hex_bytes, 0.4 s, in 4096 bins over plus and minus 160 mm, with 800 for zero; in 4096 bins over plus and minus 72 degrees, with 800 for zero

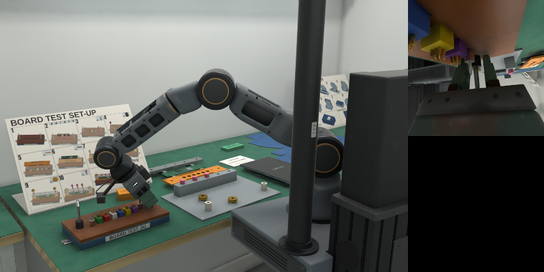R -160 470 1105, 53 82 23, -40 0 92, 27. Base. Camera 1322, 0 25 97, 100 1 0

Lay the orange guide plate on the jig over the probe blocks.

7A77FF77E800800800B58800800800
